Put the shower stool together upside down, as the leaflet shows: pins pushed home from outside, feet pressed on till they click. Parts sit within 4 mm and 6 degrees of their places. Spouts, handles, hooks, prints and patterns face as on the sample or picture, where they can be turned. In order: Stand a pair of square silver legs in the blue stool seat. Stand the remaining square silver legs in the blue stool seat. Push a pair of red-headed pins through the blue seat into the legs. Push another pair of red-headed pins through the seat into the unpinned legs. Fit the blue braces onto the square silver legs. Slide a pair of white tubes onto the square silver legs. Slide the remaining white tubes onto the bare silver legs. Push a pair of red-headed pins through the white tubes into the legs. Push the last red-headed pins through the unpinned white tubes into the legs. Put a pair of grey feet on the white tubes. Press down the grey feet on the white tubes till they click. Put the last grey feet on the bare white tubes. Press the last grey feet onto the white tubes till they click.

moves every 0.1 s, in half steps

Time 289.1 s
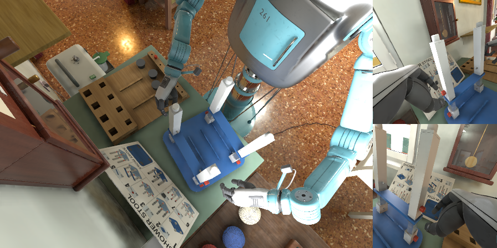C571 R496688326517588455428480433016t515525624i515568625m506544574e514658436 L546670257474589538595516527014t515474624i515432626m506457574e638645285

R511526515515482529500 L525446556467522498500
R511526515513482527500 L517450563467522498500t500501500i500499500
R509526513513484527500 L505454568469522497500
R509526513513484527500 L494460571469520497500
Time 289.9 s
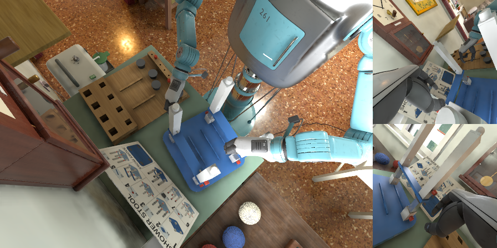C571 R498698332490596473455471416016t515525624i515568625m506544574e513657439 L546654281484599501598516493016t515475624i516431626m506456574e642641283

R502502501 L487496518
hold
R501500498500500500500 L500500500500500500500
hold
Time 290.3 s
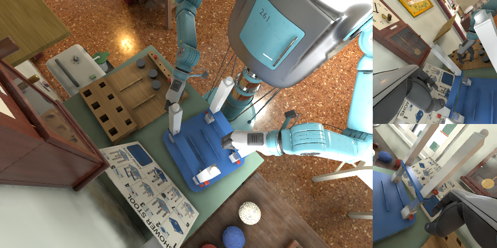C571 R499698332488596474457471414016t515525624i515568625m506544574e513657439 L544654283484599499598516490016t515475624i516431626m506456574e640641283

R500500500
B499496498
B496487493
B492474485
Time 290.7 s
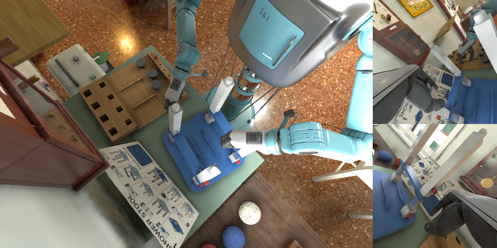C571 R497698334488596474456471415016t515525624i515568625m506544574e512657442 L543654285484599499598516489016t515475624i516431626m506456574e638641285

B489462478
B485452472
B483446468
B482443467
